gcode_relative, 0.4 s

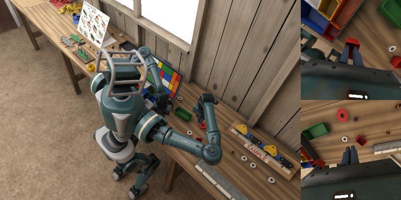R 349 -320 180, 0 -1 -100, 1 -100 1, 4. L 240 -103 102, 1 0 -100, 46 -89 0, 13. Base. Camera -382 -656 1274, 44 46 -77, 73 -68 1

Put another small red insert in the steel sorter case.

T1 G91 G1 X0.0 Y0.0 Z0.0 A0.0 B0.0 C0.0 S7.0
T2 G91 G1 X89.0 Y44.7 Z22.0 A-0.2 B0.3 C-17.1 S16.9
